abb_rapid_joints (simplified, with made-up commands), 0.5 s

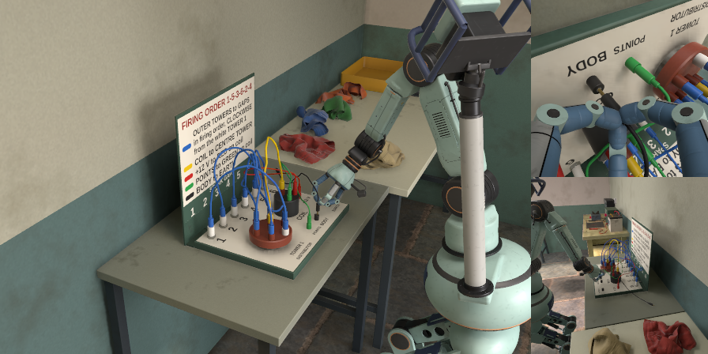R joints 19 12 133 86 43 -144, 410 22 87, 44 52 -73, 46 57 68, 1, tips 0 -6 131, 9 3 133, -9 3 133. Torso joints 193. Base. Camera -216 1557 1048, 42 -78 -47, -88 -47 0
MoveAbsJ [18.5,12.2,133.4,85.7,42.5,-144.5], v10, fine, tool0;
g_MoveTo 1.1;
Set_thumb [0.0,-6.2,130.6];
Set_index [9.5,2.9,133.4];
Set_middle [-9.1,3.0,133.4];
Set_torso [193.3];
Set_base [0.0,0.0,0.0];

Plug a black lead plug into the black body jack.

MoveAbsJ [18.1,13.3,133.1,86.8,42.2,-145.6], v20, fine, tool0;
g_MoveTo 0.0;
Set_thumb [0.0,-0.4,126.6];
Set_index [-3.6,-2.8,123.2];
Set_middle [5.4,-3.3,122.6];
